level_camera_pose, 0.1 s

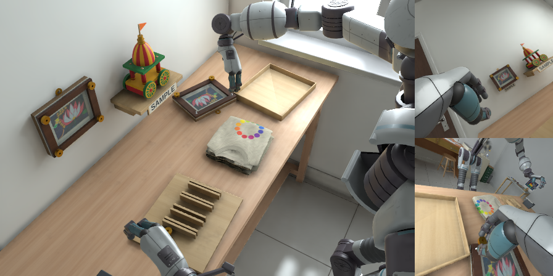R 94 1026 1341, 0 100 -1, 14 -1 -99, 16, tips 22 39 153, 33 77 154, 9 74 154. L -171 865 517, -56 64 53, 47 77 -44, 24, tips 21 -35 153, 30 -80 155, 6 -80 155. Base. Camera 1112, -1 71 71, 100 1 0
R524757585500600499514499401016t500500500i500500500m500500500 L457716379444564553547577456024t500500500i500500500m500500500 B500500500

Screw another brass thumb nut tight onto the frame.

R524759586500600500514500401001t501510497i499494498m500496497 L457716379444564553546577456024
